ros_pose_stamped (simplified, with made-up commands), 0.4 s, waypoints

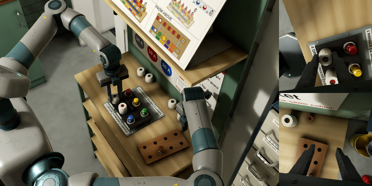R 627 -245 91, 9 0 -100, -5 -100 0, 56. L 500 120 70, 0 0 -100, 98 -19 0, 37. Base. Camera 54 -696 1202, 37 52 -77, 81 -59 -1
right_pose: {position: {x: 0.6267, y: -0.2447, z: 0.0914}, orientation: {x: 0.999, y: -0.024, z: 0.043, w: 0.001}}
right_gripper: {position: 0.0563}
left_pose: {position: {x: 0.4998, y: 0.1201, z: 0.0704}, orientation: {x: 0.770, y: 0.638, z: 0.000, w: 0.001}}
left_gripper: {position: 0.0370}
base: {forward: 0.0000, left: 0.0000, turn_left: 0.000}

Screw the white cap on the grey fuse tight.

right_pose: {position: {x: 0.6266, y: -0.2443, z: 0.0916}, orientation: {x: 0.999, y: -0.024, z: 0.043, w: 0.001}}
left_pose: {position: {x: 0.5000, y: 0.1202, z: 0.0696}, orientation: {x: 0.984, y: 0.178, z: 0.000, w: 0.000}}
left_gripper: {position: 0.0271}
base: {forward: 0.0001, left: 0.0002, turn_left: 0.000}
